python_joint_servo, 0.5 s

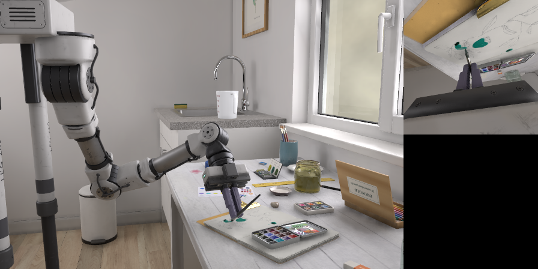R joints -86 32 89 123 111 90 -136, 639 -62 45, 16 -65 -75, 97 25 -1, 6. Torso joints 638. Base. Camera 482 -920 367, 9 99 -15, 100 -9 -1
arm.servo_j([-1.495, 0.559, 1.545, 2.154, 1.931, 1.577, -2.372])
arm.gripper.move(0.006)
torso.move(0.638)
base.move(0.000, 0.000, 0.000)

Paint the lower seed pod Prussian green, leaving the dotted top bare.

arm.servo_j([-1.520, 0.556, 1.560, 2.162, 1.929, 1.580, -2.363])
arm.gripper.move(0.000)
